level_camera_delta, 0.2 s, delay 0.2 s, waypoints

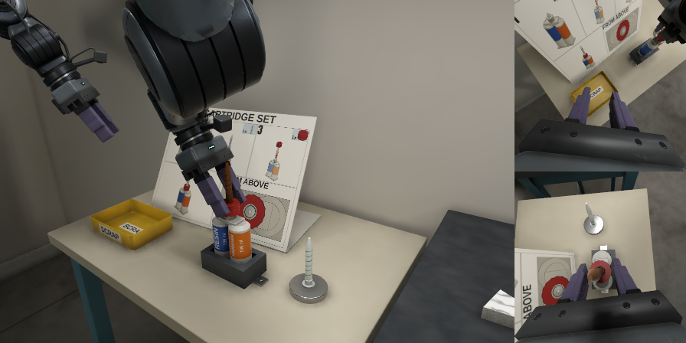R -62 288 588, 43 87 -25, -50 -1 -86, 45. L -335 183 751, 49 87 6, 12 0 -99, 36. Base. Camera 1234, -1 36 93, 100 4 0

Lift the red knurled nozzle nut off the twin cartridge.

R500500499500506499463 L500501499500500500500 B500499500
